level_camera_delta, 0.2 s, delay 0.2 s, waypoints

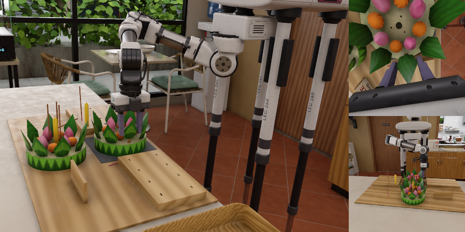R -111 421 1007, 1 100 -1, 87 -1 50, 48. Base. Camera 517, 2 34 94, 100 -6 0

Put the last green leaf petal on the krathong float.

R500512500500500500491 B500500500
